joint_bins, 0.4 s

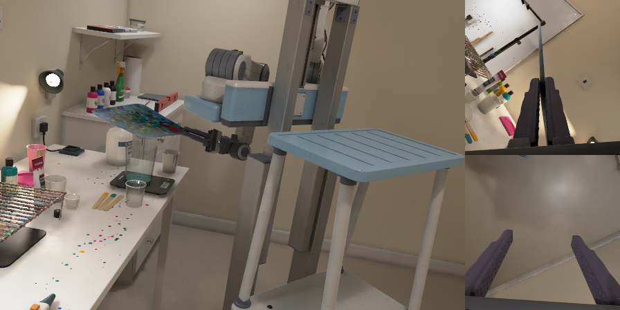R joints 50 21 112 0 46 30, 529 -482 1146, 0 0 -100, 98 18 0, 80. L joints -59 91 106 -39 95 73, 464 173 1015, 16 94 31, 42 -35 84, 7. Torso joints 869. Camera -828 1061 1408, 73 -63 -28, -61 -78 15

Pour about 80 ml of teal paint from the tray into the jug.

128 128 128 128 128 128 255 127 128 128 128 129 126 0 128
